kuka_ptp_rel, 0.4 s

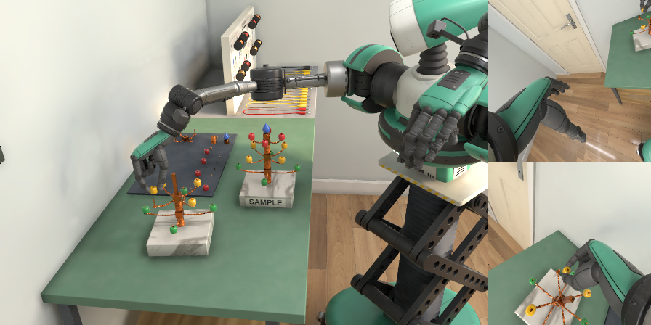R joints 99 33 -77 60 -116 65 -127, 744 -210 996, 9 24 -97, 94 -33 0, 5, tips 15 32 124, 16 59 125, 7 45 63, -10 42 56, -22 42 51. L joints 104 69 -41 121 89 -111 47, 401 269 1187, 0 0 -100, -100 0 0, 96, tips 15 12 123, 21 -106 124, 4 -106 125, -13 -107 122, -28 -104 102. Torso joints 205. Base. Camera 996 698 1537, -43 -77 -47, -86 51 -6

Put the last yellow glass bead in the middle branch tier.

R: PTP_REL {A1 0.29, A2 -2.63, A3 -0.23, A4 -2.74, A5 -0.27, A6 -0.26, A7 -0.01}
R: GRIP(0.0)
L: PTP_REL {A1 -0.08, A2 0.12, A3 0.02, A4 -0.03, A5 0.01, A6 0.10, A7 -0.11}
